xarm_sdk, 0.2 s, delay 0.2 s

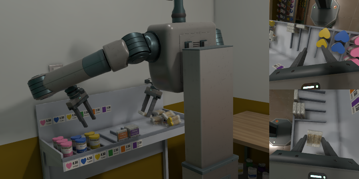R 552 -160 105, 12 41 -90, 99 -12 7, 65. L 551 238 139, -10 -39 -92, -36 87 -33, 67. Base. Camera -991 999 630, 80 -56 -19, -58 -81 -5
right.set_servo_cartesian([552.4, -159.6, 105.0, 175.4, -25.1, 84.8])
right.set_gripper_position(434)
left.set_servo_cartesian([551.2, 237.8, 138.6, -160.3, -12.9, -162.5])
left.set_gripper_position(442)
base.move(0.0, 0.0, 0.0)

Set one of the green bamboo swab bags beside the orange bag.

right.set_servo_cartesian([581.6, -97.3, 159.3, 167.1, -56.3, 88.5])
right.set_gripper_position(417)
left.set_servo_cartesian([576.0, 131.7, 157.2, -147.1, -38.9, -148.6])
base.move(0.0, -0.1, 0.0)
